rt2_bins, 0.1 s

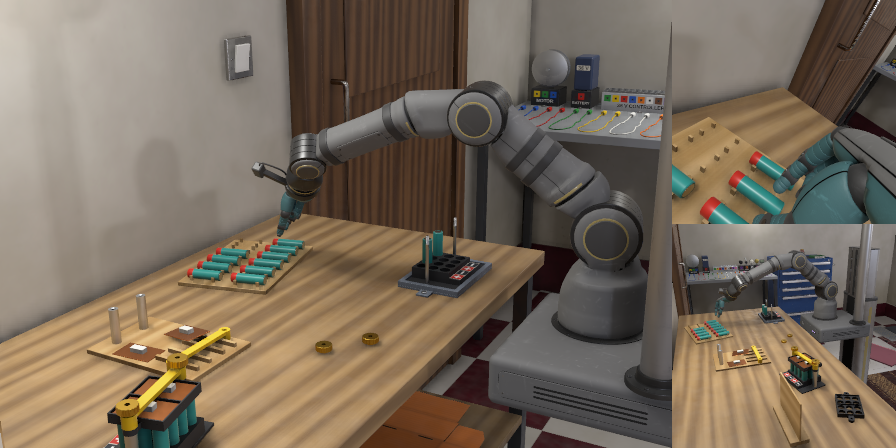R 665 -1 77, 37 11 -92, 30 -96 1, 13, tips 13 22 105, 13 57 106, 5 37 62. Base. Camera -227 1263 573, 50 -81 -30, -86 -52 -3

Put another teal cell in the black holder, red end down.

0 143 132 125 134 111 123 216 128 128 128 128 128 128 128 128 128 128 128 128
